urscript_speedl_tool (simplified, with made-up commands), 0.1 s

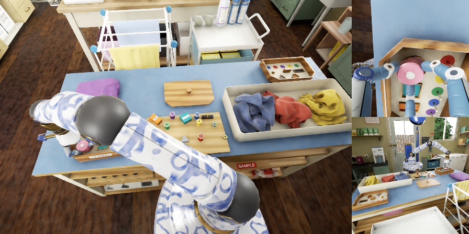R -397 685 296, -1 100 0, 27 1 96, 44, tips 0 -30 146, 27 15 146, -26 15 146. Base. Camera 738, 0 84 54, 100 0 0

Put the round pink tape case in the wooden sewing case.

speedl(in_tool([0.002, 0.038, 0.021, 0.00, 0.00, 0.00]), a=5)
rq_move(201)
set_thumb([0.000, 0.000, 0.000])
set_index([0.000, 0.000, 0.000])
set_middle([0.000, 0.000, 0.000])
set_base([0.000, 0.000, 0.00])
